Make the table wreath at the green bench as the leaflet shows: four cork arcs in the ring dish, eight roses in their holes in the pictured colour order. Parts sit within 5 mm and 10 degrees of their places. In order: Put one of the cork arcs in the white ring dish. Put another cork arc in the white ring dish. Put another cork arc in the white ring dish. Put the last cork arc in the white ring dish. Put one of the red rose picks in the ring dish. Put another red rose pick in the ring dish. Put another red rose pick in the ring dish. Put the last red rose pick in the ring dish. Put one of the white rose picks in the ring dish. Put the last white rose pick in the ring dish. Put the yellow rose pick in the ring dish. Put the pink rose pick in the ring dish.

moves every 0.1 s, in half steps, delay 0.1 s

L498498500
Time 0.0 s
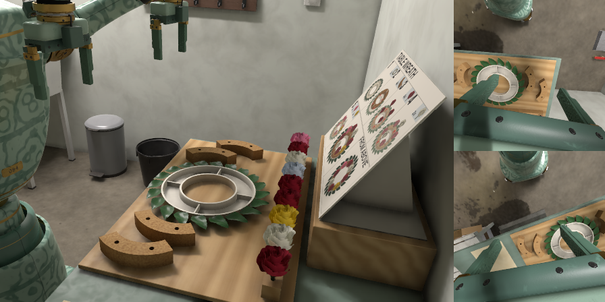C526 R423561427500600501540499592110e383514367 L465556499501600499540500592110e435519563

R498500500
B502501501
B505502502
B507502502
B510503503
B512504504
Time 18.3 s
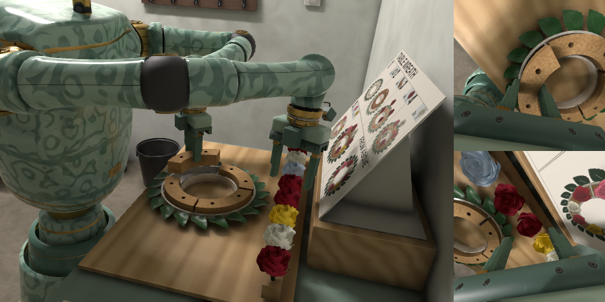C526 R537603419492599490579500439070e477545392 L483616468500600499551499414035e511555534

hold
R498522500 L498506502
R500546498 L498514504500502500500
R500558498 L500520502
R500556500 L500524500
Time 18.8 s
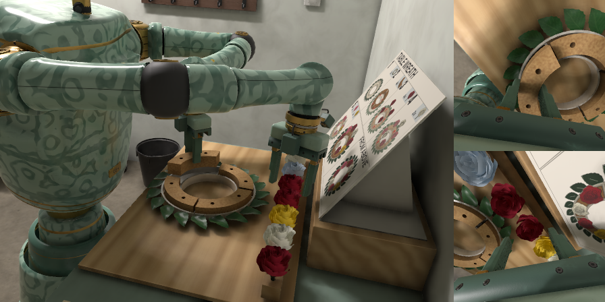C526 R537609418492599490579500439070e477548391 L483617468500600499550499414035e511557534

R498548500 L498526500
R498536500500500498500 L498528500
R498522500 L500522498
R500512502 L500516498
L500508498
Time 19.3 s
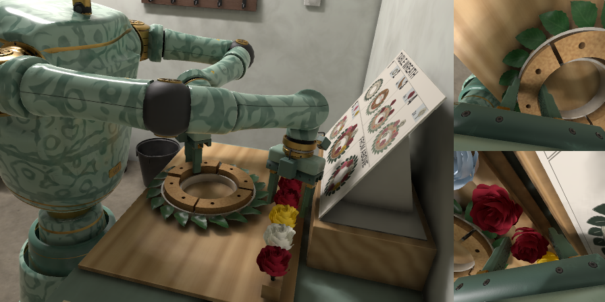C526 R537621418493599490579500439070e478555391 L483625468500600500550499413035e510562534

hold
hold
R500498500500500500461 L500500500500500500519
hold
hold
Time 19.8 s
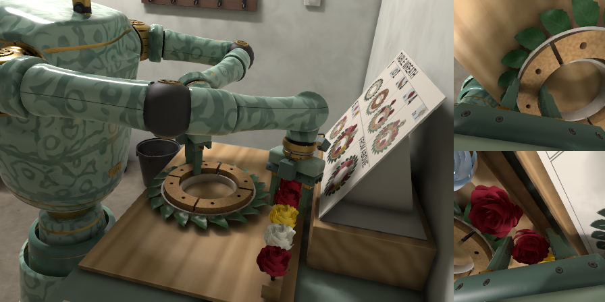C526 R538621418493599490579500439059e478556392 L483626468500600500550500414049e510563534

R498498500 L498500500
R498496500 L498494500
R498480500 L500464500
R498458500 L506436503498498500516
R498434500 L533432510498494500500
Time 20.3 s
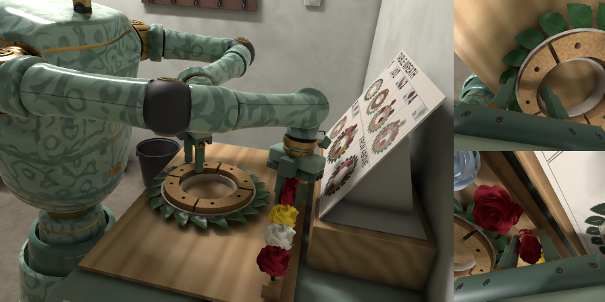C526 R538619418493599490579499439036e478554391 L483622468500600499550499413054e511560534

R494422501e497460494 L565446515500490502500e495470544
R473424505e491460473 L586464520500486504500
R449438506500500500497 L594480523498484504500
R426464510 L598486525498484504500
R410490512 L598488525498484504500
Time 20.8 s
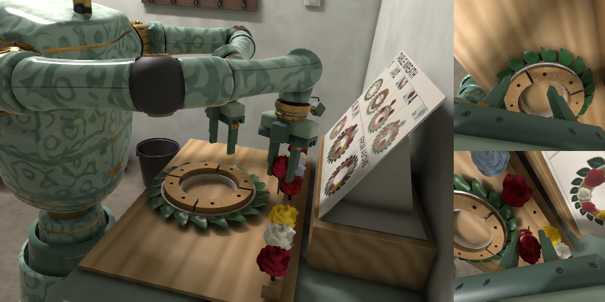C526 R530600420494599490579499439033e475544385 L504609473498600497560499420070e509553545

R404504511 L600488524498484502500
R404506511 L600488524498484502500
R404508513 L598488523496486502500
R408512514 L598488523496484502500
R430526510 L598490523498484502500
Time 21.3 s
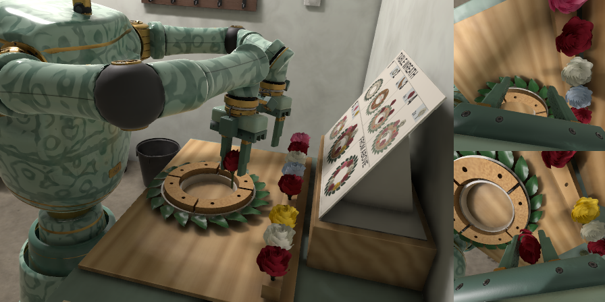C526 R505601424494599490579498439033e468543370 L531606479494600494571500430070e508554550

R455538505 L596488521498484502500
R478528501 L587490518498486500500
L571492516498490498500
R496500502 L539494509498494498500
hold
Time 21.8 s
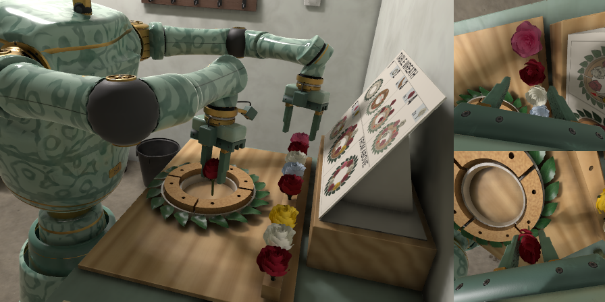C526 R497607425493599490579499439033e467548367 L553604485492599491579500438070e509554544

hold
hold
R502510500 L500522500
R504520500e502522502 L500546500
R502526500 L500558500
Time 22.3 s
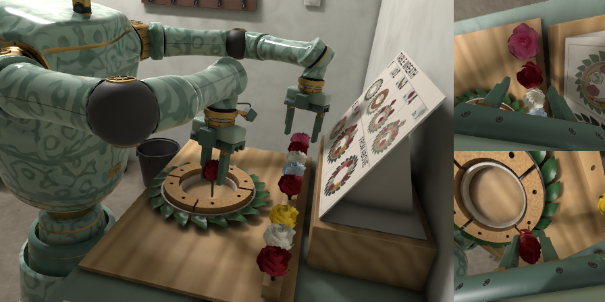C526 R497608425493599490579499439033e467548367 L554605485493599490579500439070e510555543

R500530500 L500554500
R498538500 L498548500
R498540500 L498536500
R498532500 L498524500
R498520500 L500512500
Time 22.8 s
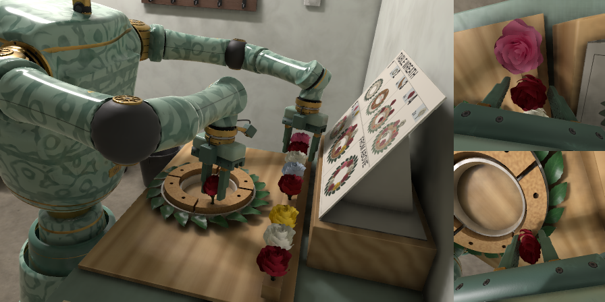C526 R497618424493599490579500439033e467555367 L555620485493599491579500439070e509562543

hold
R500502500
R500502500500500500537 L498498500500498500461
hold
L500500502500500500500
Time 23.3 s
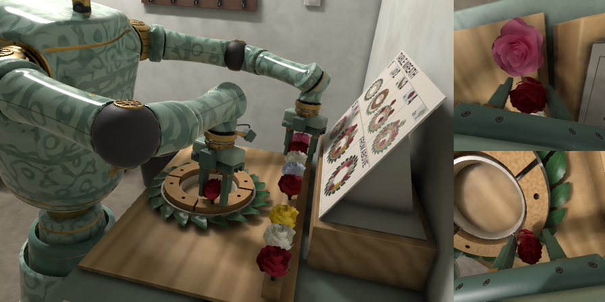C526 R497620424493599490579499439064e467557367 L555621485493599490580500440057e509563542

hold
R498492500 L498496502
R498464500 L498474502
R498434502 L498446502
R498414500500500500500 L494416501
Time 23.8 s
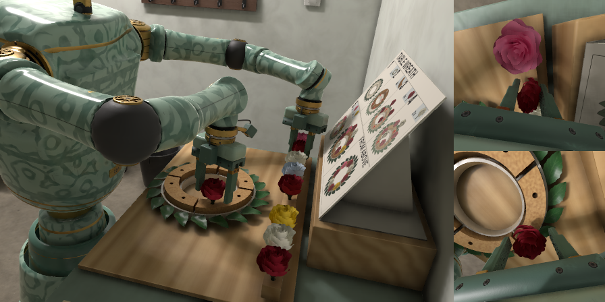C526 R497615424493599490579499439070e467555367 L555618485494599490580499440034e509563543

R503410492500498502500 L484408498
R518430466500486502500 L453426489500500500497
R531460439500474500500 L421456483500500500497
R541486420500468500500 L400480478
R544502414500464500500 L392496476
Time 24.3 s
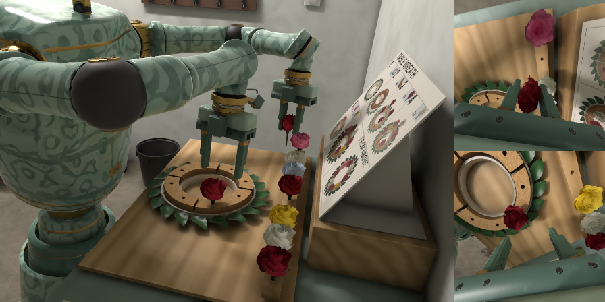C526 R502598415494599490587500450070e464541364 L543600482495599490580498440033e508552548

R544510412500464500500 L392502478
R546512413500464500500 L390502477
R546512413498462498500 L388504477
R546512411498462498500 L388504475
R546512413498464500500 L390504475
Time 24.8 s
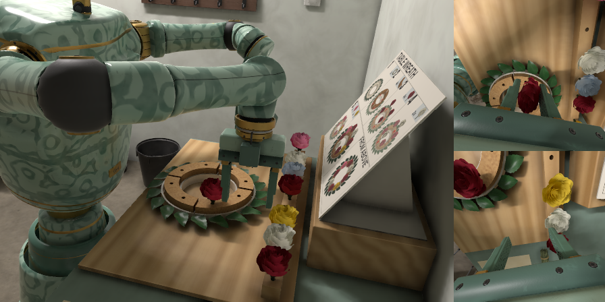C526 R514601391498599488599500484070e457540356 L513600476495599490580498440033e507550553

R544512416500464500500 L396508478
R539510426500468498500 L417524483
R533508439498476498500 L441538487
R518506466498486500500 L468528494
R505502491 L490508499
